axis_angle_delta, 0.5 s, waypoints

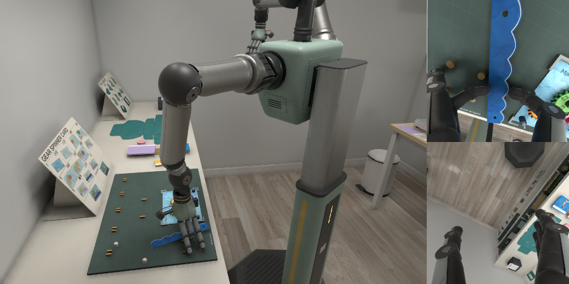R 557 -404 487, 0 0 -100, 0 100 0, 126, tips 0 -75 145, 23 74 147, 0 74 147, -23 74 147. L 114 505 14, -5 -2 -100, 96 -28 -4, 29, tips 0 26 129, 23 -94 136, 0 -21 131, -23 -95 136. Base. Camera -521 987 744, 65 -63 -42, -69 -72 1

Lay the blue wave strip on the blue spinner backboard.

right position: 0.0 0.0 0.0; rotation: 0.54 -0.84 0.02 0.1
left position: 0.7 -0.8 2.8; rotation: -0.01 -0.07 1.00 6.0; gripper: 1.4; thumb: 0.0 -0.4 -0.2; index: 0.0 0.8 0.5; middle: 0.0 0.8 -0.3; ring: 0.0 1.0 0.6
base: 0.0 0.0 0.0
